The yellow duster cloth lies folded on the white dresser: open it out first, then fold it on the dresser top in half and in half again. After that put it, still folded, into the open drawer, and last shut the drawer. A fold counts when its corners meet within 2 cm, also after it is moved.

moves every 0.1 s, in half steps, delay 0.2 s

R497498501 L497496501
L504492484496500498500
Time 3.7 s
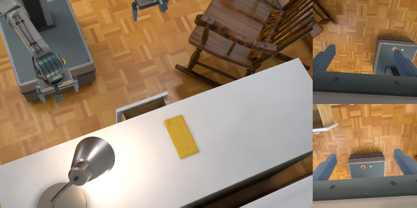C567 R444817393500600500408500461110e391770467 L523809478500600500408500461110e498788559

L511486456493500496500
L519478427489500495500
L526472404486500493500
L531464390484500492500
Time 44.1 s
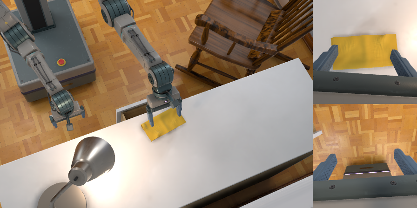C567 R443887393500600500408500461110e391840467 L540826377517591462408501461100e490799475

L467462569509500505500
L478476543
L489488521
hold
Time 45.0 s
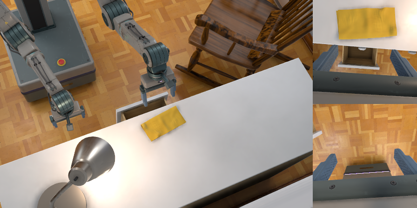C567 R443887393500600500408500461110e391840467 L533818391514593467408500461100e490811480

L516526450490536497460
L518528442490540497500
L517530439487542498471
L517530439487544498500
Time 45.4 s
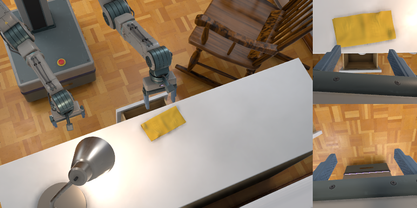C567 R443887393500600500408500461110e391840467 L535821387510592463404500472079e491809479

L515536443487540498500
L514540451490536497500
L506546470492524498500
L502546487
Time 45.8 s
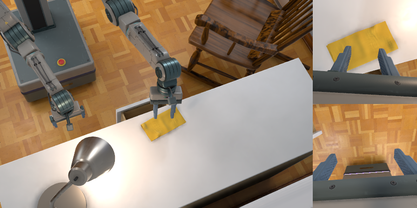C567 R443887393500600500408500461110e391840467 L539827376501590456400499497050e494799477

L498542499
L499530502
L496518503
hold
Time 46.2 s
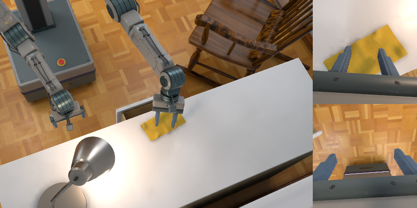C567 R443887393500600500408500461110e391840467 L540835372497588453400500507050e495792476

hold
hold
L499500506500486500500
L503500508500472500500
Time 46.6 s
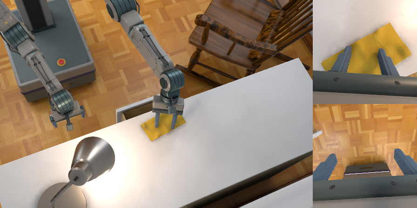C567 R443887393500600500408500461110e391840467 L540837372497588453400500507050e495792476

L505500512498460499500
L505500512497456501500
L505500512497454501500
L506500510497454501500
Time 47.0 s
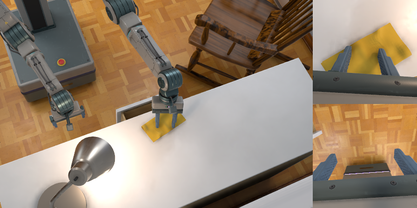C567 R443887393500600500408500461110e391840467 L541837372503588453400501495050e494798477

L508500511498454499500
L508500511498454499500
L507500513498454499500
L507500513498454499500
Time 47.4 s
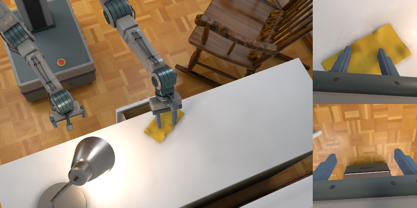C567 R443887393500600500408500461110e391840467 L543837373515587453405500469050e492805478

L507500513498454499500
L506500510498454499500
L506500510499454497500
L507500513499454497500
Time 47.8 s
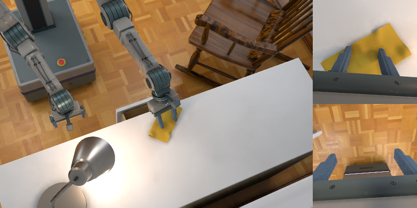C567 R443887393500600500408500461110e391840467 L544837375527586458416500446050e489808477

L507500513499454497500
L507500513496454498500
L507500513499454497500
L507500513499454497500
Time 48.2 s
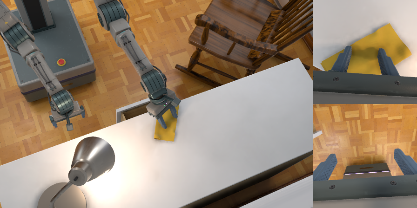C567 R443887393500600500408500461110e391840467 L546837377539586466433500426050e486808476

L507500513499454497500
L504500513499454497500
L504500513499454497500
L504500513499456497500
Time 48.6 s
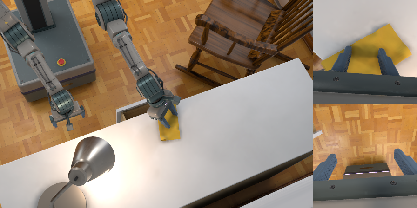C567 R443887393500600500408500461110e391840467 L548837378548585476455500411050e484803473

L503500513498468499500
L500500509500482500500
hold
hold
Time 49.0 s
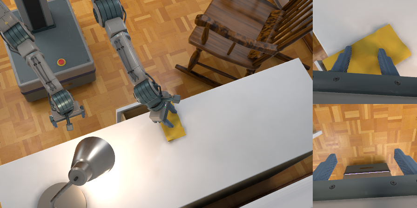C567 R443887393500600500408500461110e391840467 L549837379553584488477500403050e483793470

hold
hold
hold
L495480509
